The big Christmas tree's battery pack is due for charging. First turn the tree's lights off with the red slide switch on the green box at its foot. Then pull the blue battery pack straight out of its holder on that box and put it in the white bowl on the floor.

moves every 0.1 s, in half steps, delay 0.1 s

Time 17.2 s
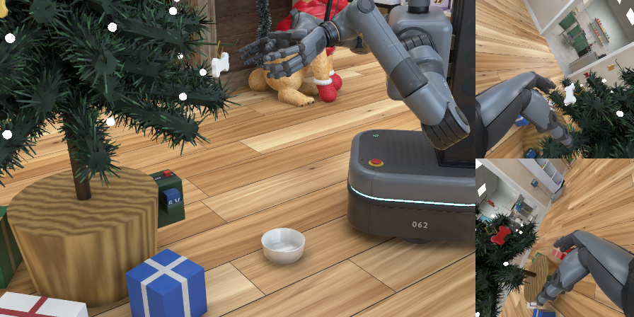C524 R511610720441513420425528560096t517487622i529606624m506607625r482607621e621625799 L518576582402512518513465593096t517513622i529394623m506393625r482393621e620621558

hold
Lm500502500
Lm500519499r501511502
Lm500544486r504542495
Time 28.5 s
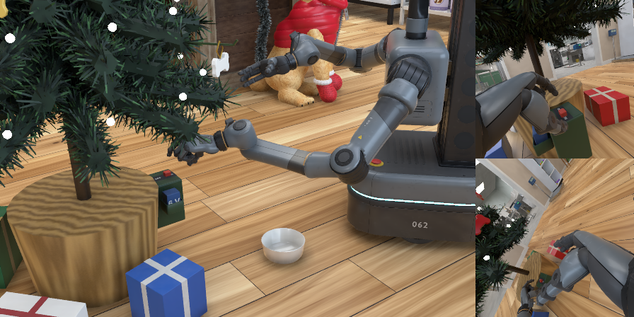C524 R511630720441513420425528560096t517487622i529606624m506607625r482607621e621644799 L447677649439576524578551535038t516491624i527417625m506456575r487460567e571663597

L448518498500502500500
L455514495
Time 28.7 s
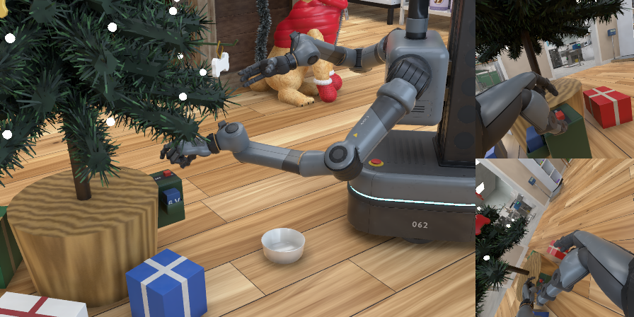C524 R511630720441513420425528560096t517487622i529606624m506607625r482607621e621644799 L441679650440576525579551535038t516491624i527417625m506456575r487460567e567662601

L466508492
L475502488
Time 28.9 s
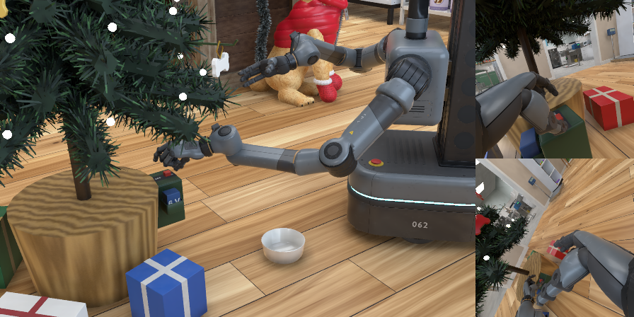C524 R511630720441513420425528560096t517487622i529606624m506607625r482607621e621644799 L436681649440576525579551534038t516491624i527417625m506456575r487460567e565660605

L480500486
L484500488
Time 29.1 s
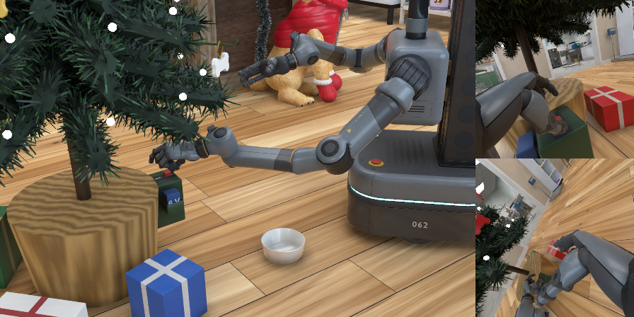C524 R511630720441513420425528560096t517487622i529606624m506607625r482607621e621644799 L433681648440576525579551534039t517492624i527417625m506456575r487460567e563659606

L482502487t500495500
L480502486t499491500
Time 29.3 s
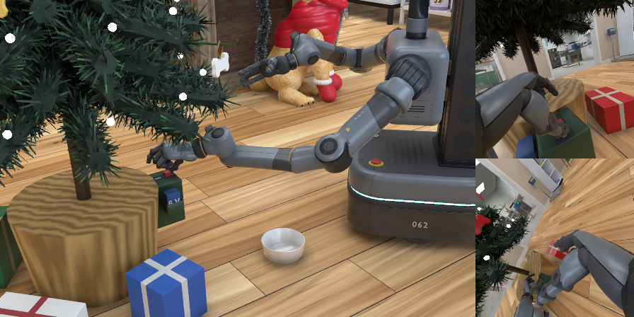C524 R511630720441513420425528560096t517487622i529606624m506607625r482607621e621644799 L432681647440576526579551534044t518497623i527417625m506456575r487460567e562659607

L482502487499500502500t499491500
L486498488t499492500
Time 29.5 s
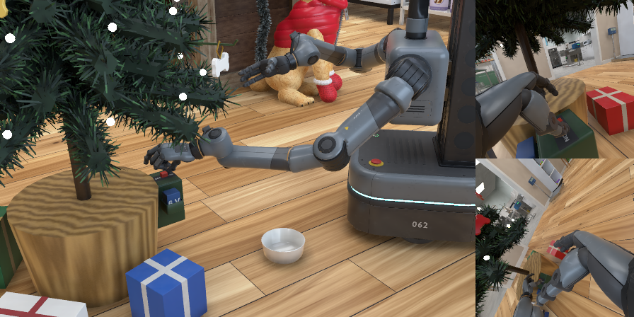C524 R511630720441513420425528560096t517487622i529606624m506607625r482607621e621644799 L430681646440576525579551534041t517494623i527417625m506456575r487460567e561658608

L503490490505498499500t500496500e502494485
L523484488510494494500t499494500e512500468
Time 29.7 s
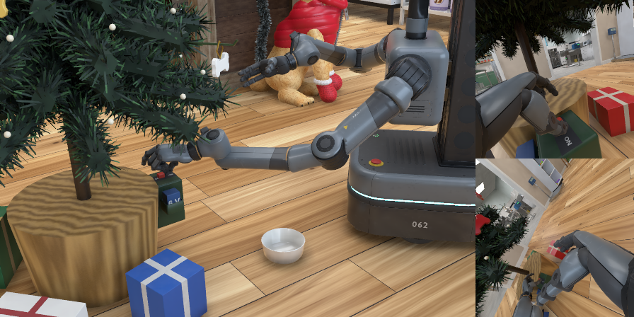C524 R511630720441513420425528560096t517487622i529606624m506607625r482607621e621644799 L428681645440576526579551534040t517493623i527417625m506456575r487460567e560657609

L535482483515490490500t499494500e521504459
L542488476520486486500t500499500e524506458
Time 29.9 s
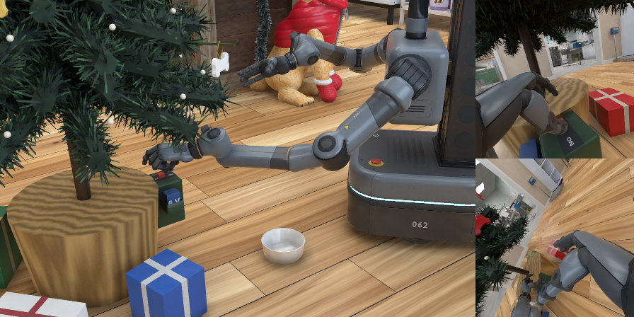C524 R511630720441513420425528560096t517487622i529606624m506607625r482607621e621644799 L430680644441576527579548537036t517489623i527417625m506456575r487460567e561657605

L537498464523486483500t500502500e524506463
L529508457526486483500t500503500e521502468
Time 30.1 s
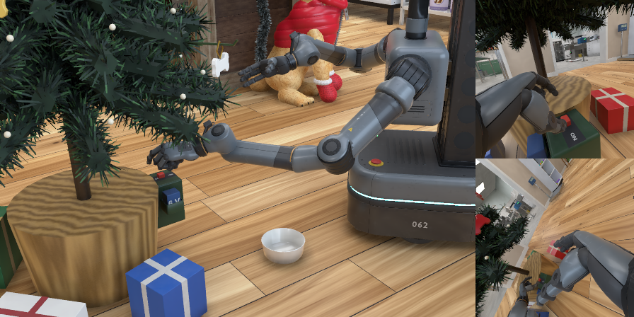C524 R511630720441513420425528560096t517487622i529606624m506607625r482607621e621644799 L433678642442576529579543543034t516487623i527417625m506456575r487460567e564658601

L526512455527484481500t500503500
L525512452527484481500
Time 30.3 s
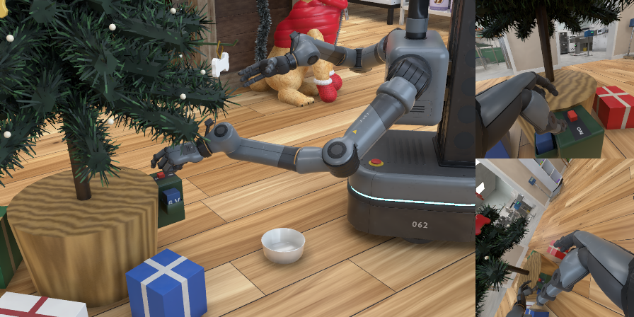C524 R511630720441513420425528560096t517487622i529606624m506607625r482607621e621644799 L438679636446577534579531553036t516489623i527417625m506456575r487460567e566658597

L524512454526484483500
L524512454524484482500
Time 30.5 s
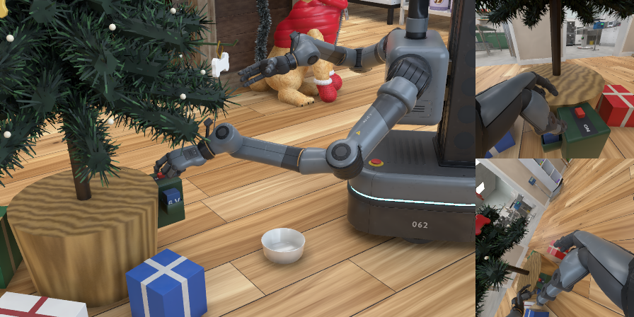C524 R511630720441513420425528560096t517487622i529606624m506607625r482607621e621644799 L441680631450577539577520560037t516490623i527417625m506456575r487460567e569658594

L524512454524486482500
L521512459522486485500
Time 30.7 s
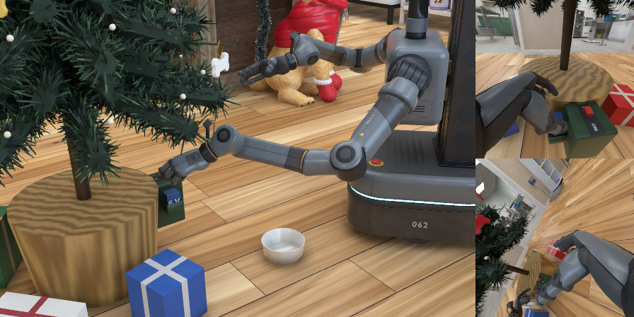C524 R511630720441513420425528560096t517487622i529606624m506607625r482607621e621644799 L443681628451576543575512565038t516490623i527417625m506456575r487460567e571659592

L513516473515490490500
L505518487508494493500
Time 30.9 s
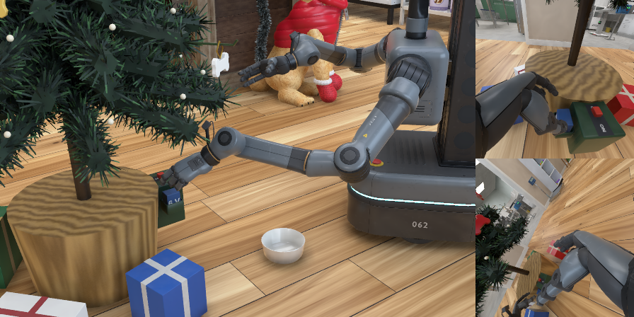C524 R511630720441513420425528560096t517487622i529606624m506607625r482607621e621644799 L446683622454575548571498570038t516490623i527417625m506456575r487460567e573659590

L500516496
L500508500501500498500
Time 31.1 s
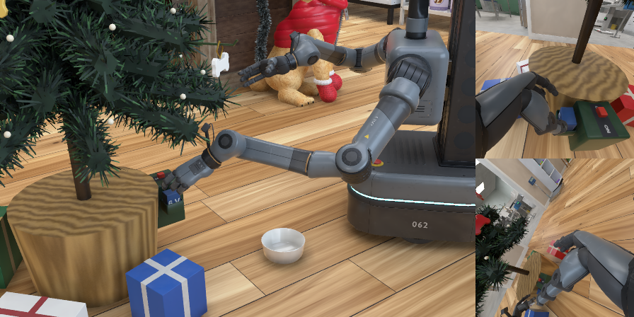C524 R511630720441513420425528560096t517487622i529606624m506607625r482607621e621644799 L447685620455574550569494572038t516490623i527417625m506456575r487460567e573659590

L500502500
hold
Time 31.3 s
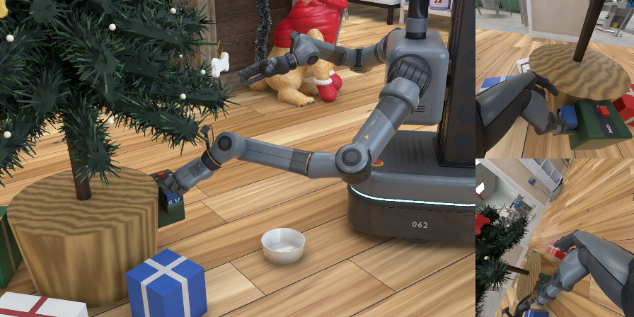C524 R511630720441513420425528560096t517487622i529606624m506607625r482607621e621644799 L447686620455574550569493572038t516490623i527417625m506456575r487460567e573660590

hold
hold
L496510507
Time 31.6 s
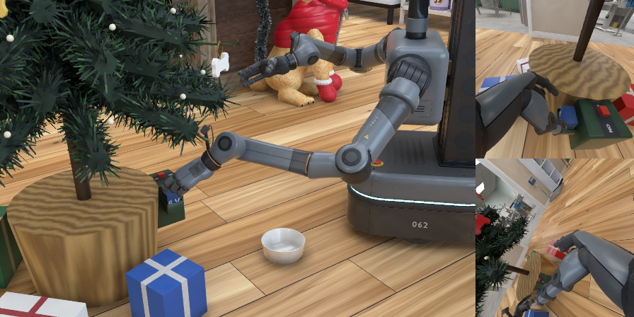C524 R511630720441513420425528560096t517487622i529606624m506607625r482607621e621644799 L447686620456574550569493572038t516490623i527417625m506456575r487460567e573659590

L491522511500498500500
L489530515
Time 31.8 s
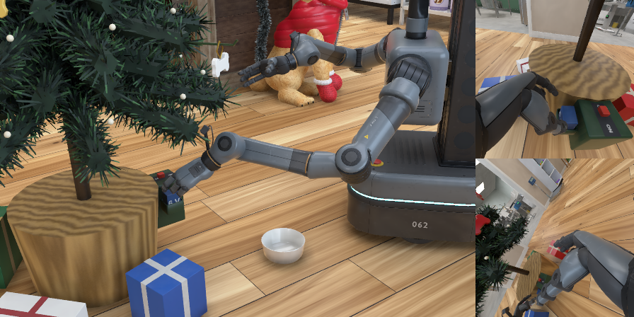C524 R511630720441513420425528560096t517487622i529606624m506607625r482607621e621644799 L446687621455574550569493572038t516490623i527417625m506456575r487460567e573660591

L491530516
L491524516
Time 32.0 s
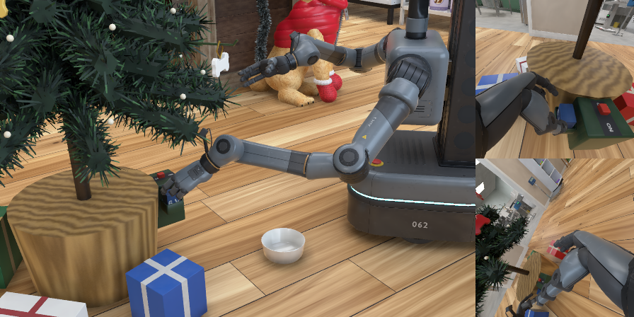C524 R511630720441513420425528560096t517487622i529606624m506607625r482607621e621644799 L445690622455574550569493572038t516490623i527417625m506456575r487460567e572661593

L492518514e492500509
L493514512
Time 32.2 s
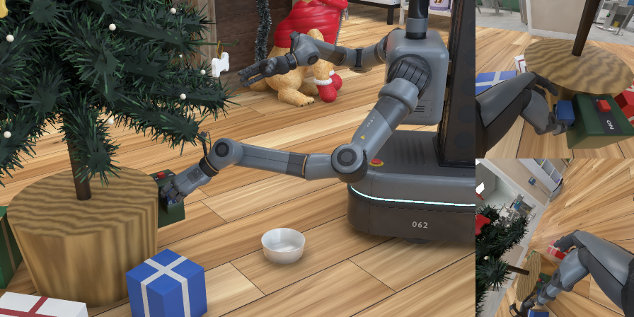C524 R511630720441513420425528560096t517487622i529606624m506607625r482607621e621644799 L444693624455574550569493572038t516490623i527417625m506456575r487460567e571661595

L494516510
L494514510
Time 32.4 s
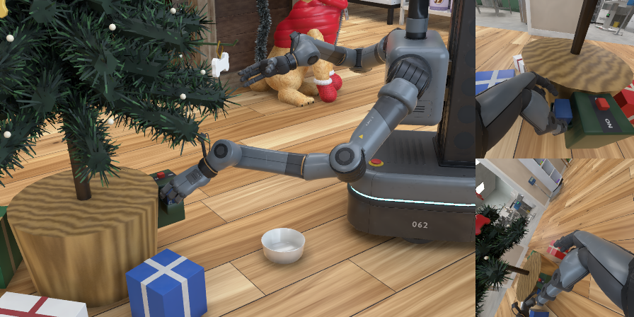C524 R511630720441513420425528560096t517487622i529606624m506607625r482607621e621644799 L444694625455574550569493572038t516490623i527417625m506456575r487460567e570661596

L496512511
hold
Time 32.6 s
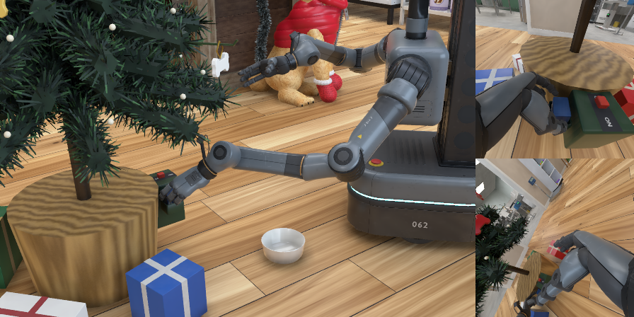C524 R511630720441513420425528560096t517487622i529606624m506607625r482607621e621644799 L443696626455574550569493572038t516490623i527417625m506456575r487460567e570661597

L499502502
hold
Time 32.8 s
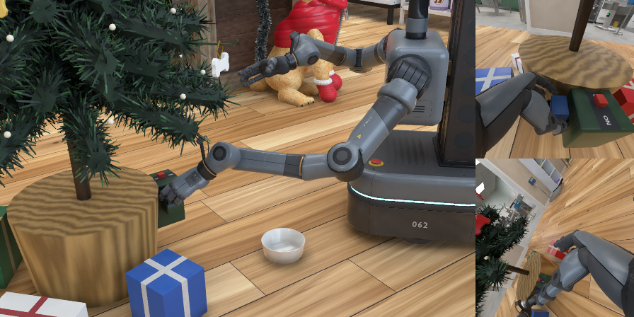C524 R511630720441513420425528560096t517487622i529606624m506607625r482607621e621644799 L443697627455574550569493572038t516490623i527417625m506456575r487460567e569662598

hold
Lt501497500i500503500
Lt500492500i499509500
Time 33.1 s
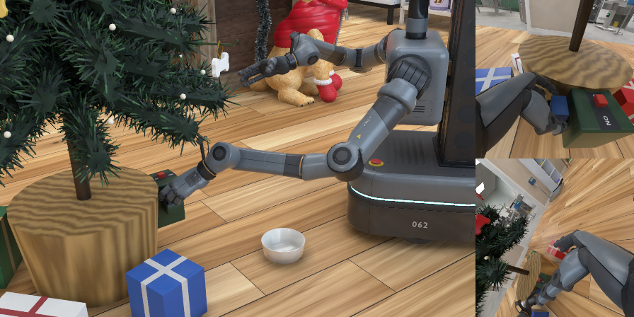C524 R511630720441513420425528560096t517487622i529606624m506607625r482607621e621644799 L442697627455574550569493572038t516490623i527417625m506456575r487460567e569662598

Lt500488500i499512500
Lt500489500i499512500
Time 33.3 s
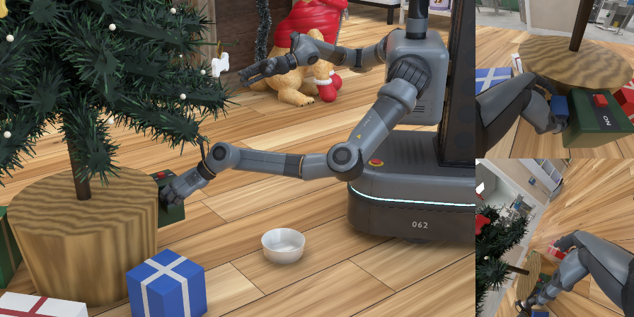C524 R511630720441513420425528560096t517487622i529606624m506607625r482607621e621644799 L442697627455574550569493572034t517488623i527420625m506456575r487460567e569662598

Lt500495500i500499500
Lt501489498i499515497m500500498r500500498
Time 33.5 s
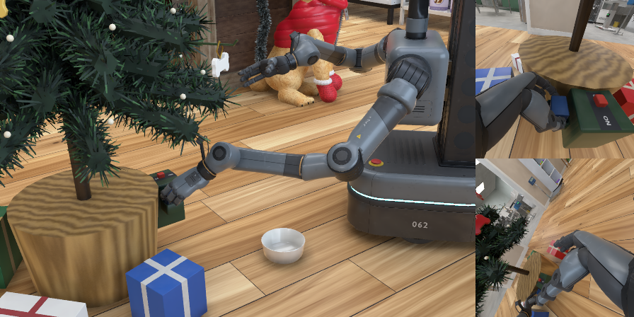C524 R511630720441513420425528560096t517487622i529606624m506607625r482607621e621644799 L442697627455574550569493572025t516482624i526425625m506456574r487460566e569662598

Lt503473493i498530490m500500497r500500497
Lt504461486i496541482
Lm500500497r500500497
L500492500t505459485i496542481m500500497r500500497
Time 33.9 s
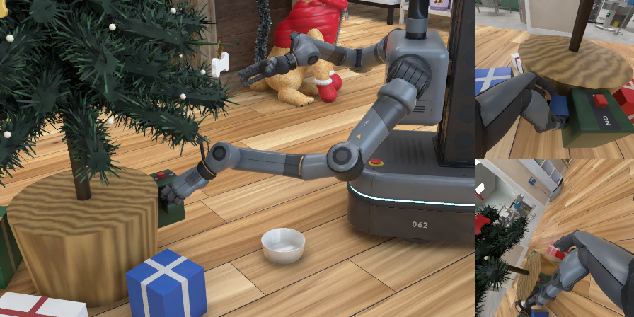C524 R511630720441513420425528560096t517487622i529606624m506607625r482607621e621644799 L442697627455574550569493572024t515481623i526426625m506456573r487460564e569662598

L500484500t506460485m500500497r500500497
L500474500t507460485m500500497r500500497
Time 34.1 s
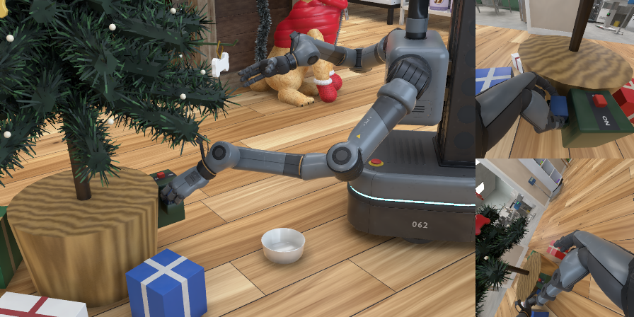C524 R511630720441513420425528560096t517487622i529606624m506607625r482607621e621644799 L442697628456574550569493572023t514481623i526426625m506456571r487460562e569662598

L501464498t509460485m500500497r500500497
L499452497
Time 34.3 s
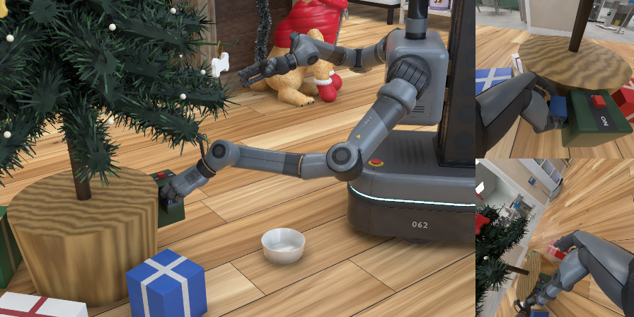C524 R511630720441514420425529560096t517487622i529606624m506607625r482607621e621644799 L443695628456575550569492572023t511480623i526426625m506456569r487460560e569661598

L499442497t512460485m500500497r500499498
R502498501 L501440498
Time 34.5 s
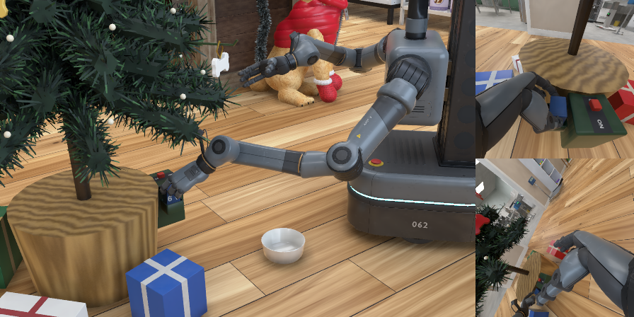C524 R511630720441514420425529560096t517487622i529606624m506607625r482607621e621644799 L442691628456575550569492572023t511480623i526426625m506456567r487460559e569661597

L501448498
L503478499m500499498r500499499
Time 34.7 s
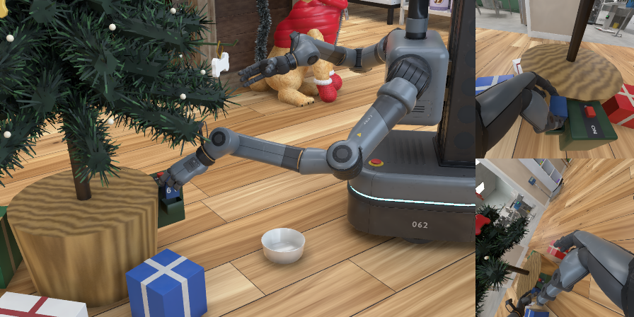C524 R511630720441513420425528560096t517487622i529606624m506607625r482607621e621644799 L442684627455574550569493572023t513480623i526426625m506456566r487459558e568659596

L500502500
hold
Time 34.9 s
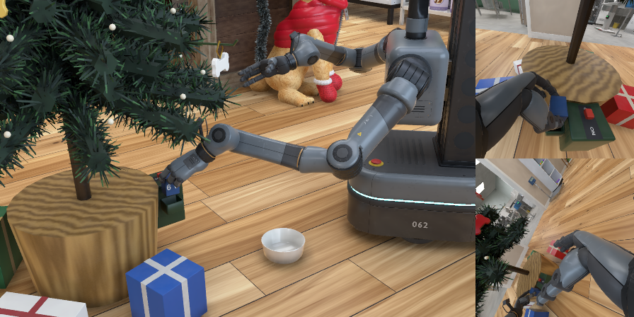C524 R511630720441513420425528560096t517487622i529606624m506607625r482607621e621644799 L443683627455574550569493572023t513480623i526426625m506456565r487459558e568658595

Lt511460485m500500499r500499499
hold
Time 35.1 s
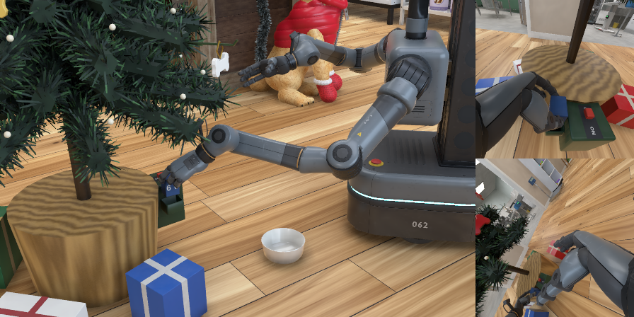C524 R511630720441513420425528560096t517487622i529606624m506607625r482607621e621644799 L442683627455574550569493572024t513480623i526426625m506455564r487458557e568659596

hold
L519500504
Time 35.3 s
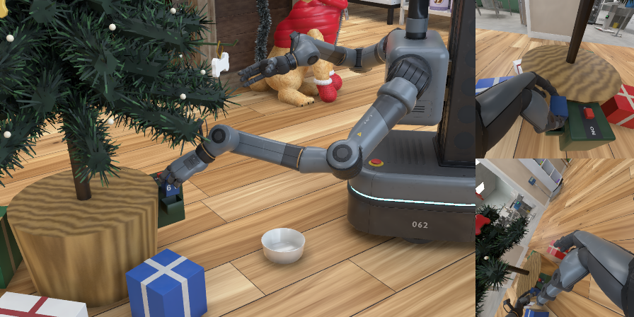C524 R511630720441513420425528560096t517487622i529606624m506607625r482607621e621644799 L442683627455574550569493572024t514481623i526426625m506455564r486458557e568659596

L542500508e528512475
L565504507500504500500e549516459
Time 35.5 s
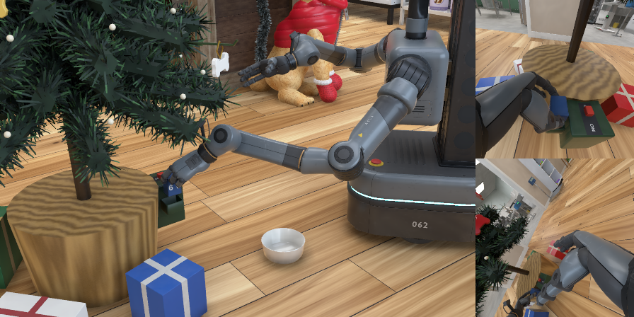C524 R511630720441513420425528560096t517487622i529606624m506607625r482607621e621644799 L445683628455574550569493572024t515481623i526426625m506455563r486458557e569659595

L584512507500510500500e565520452
L596516502500514500500e578518448
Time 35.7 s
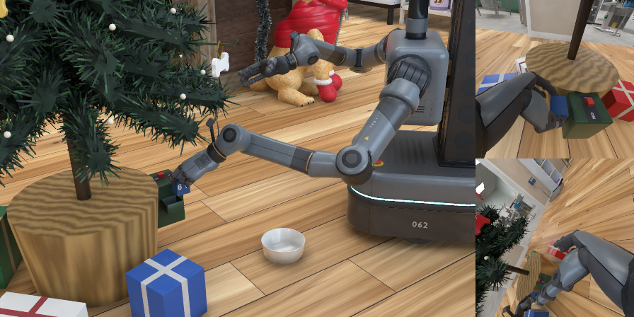C524 R511630720441513420425528560096t517487622i529606624m506607625r482607621e621644799 L453684629456574550570493571024t515481623i526426625m506455563r486458557e574661591

L600520498500516500500e584510447
L601520496500516500500e586502446
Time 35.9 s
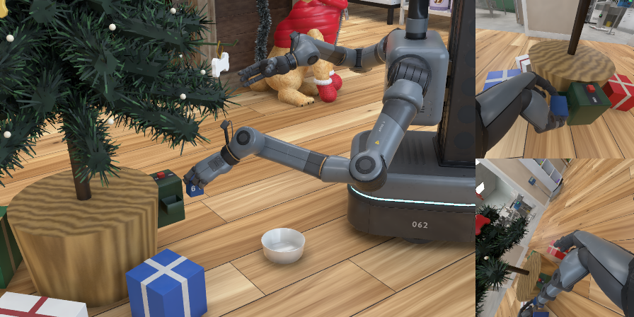C524 R511630720441513420425528560096t517487622i529606624m506607625r482607621e621644799 L461686629458574552573493568024t515481623i526426625m506455563r486458557e582663585

L601520496501516498500
L601522496501516498500
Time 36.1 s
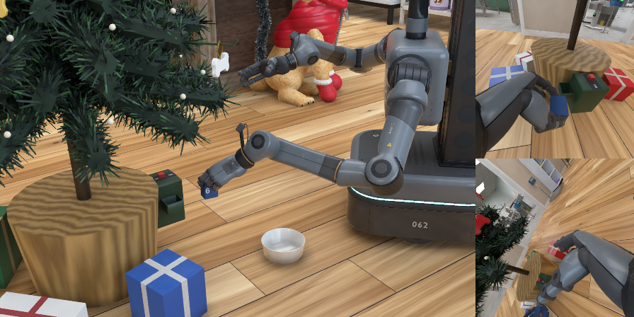C524 R511630720441513420425528560096t517487622i529606624m506607625r482607621e621644799 L475689628461574555577494563024t515481623i526426625m506455563r486458557e592664579

L600526498500516500500
L599532497500516500500
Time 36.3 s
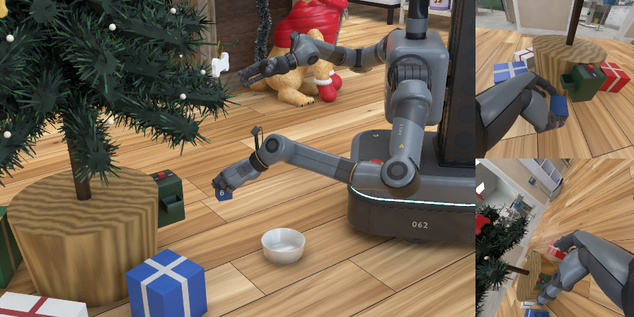C524 R511630720441513420425528560096t517487622i529606624m506607625r482607621e621644799 L486691628465574557581493559024t515481623i526426625m506455563r486458557e601663575

L597534496501516498500e589478470
L594542497501516498500t510459485e583476476
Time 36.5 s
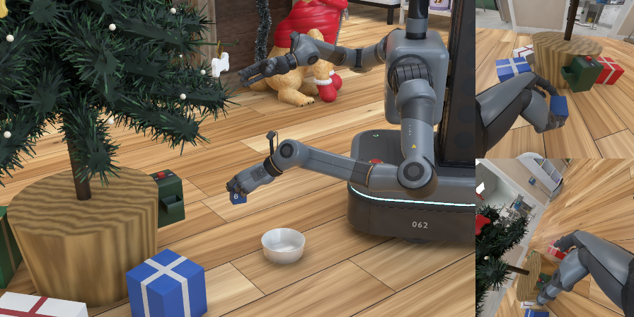C524 R511630720441513420425528560096t517487622i529606624m506607625r482607621e621644799 L497695627468574559584494554024t515481623i526426625m506455563r486458557e611663572

L590550496500516500500e581480487
L583560497500514500500e575486497
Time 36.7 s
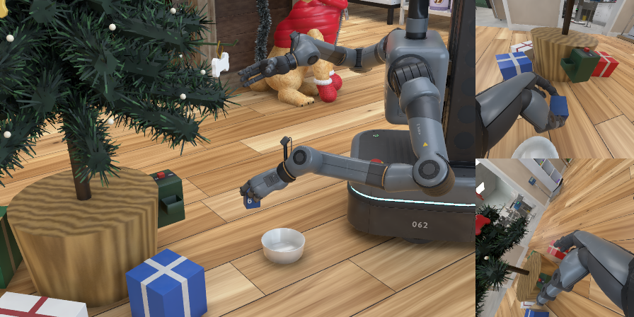C524 R511630720441513420425528560096t517487622i529606624m506607625r482607621e621644799 L507699627472574560587493549024t516481623i526426625m506455563r486458557e621660569

L575566497503512499500e567492504
L571570497503510499500e560496509
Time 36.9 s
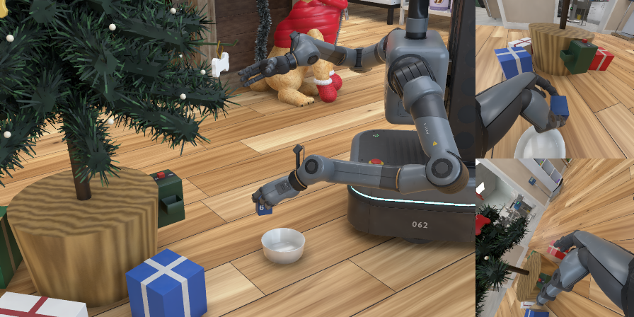C524 R511630720441513420425528560096t517487622i529606624m506607625r482607621e621644799 L516706627475574562589493545024t517481624i526426625m506455563r486458557e629659569

L564566497500510500500
L548550497500508500500
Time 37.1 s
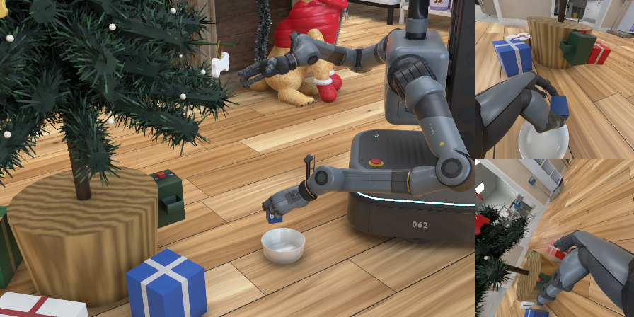C524 R511630720441513420425528560096t517487622i529606624m506607625r482607621e621644799 L523714627477574563591493541024t517481624i526426625m506455563r486458557e636658570

L531534499
L516518500500502500500
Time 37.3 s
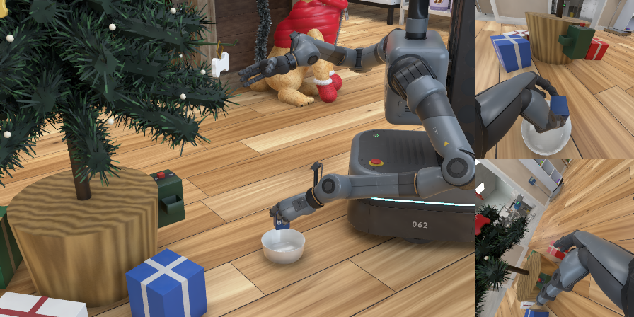C524 R511630720441513420425528560096t517487622i529606624m506607625r482607621e621644799 L528719626479574564592493539024t517481624i526426625m506455563r486458557e640658571

L507508500
L503504499
